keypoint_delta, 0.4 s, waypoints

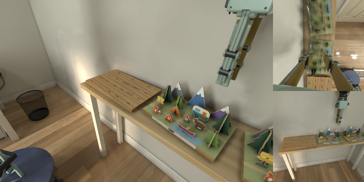R 275 180 375, 1 100 1, -75 1 -66, 50. Camera 1184, 0 54 84, 100 0 0

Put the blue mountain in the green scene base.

R503493457500500499500500499
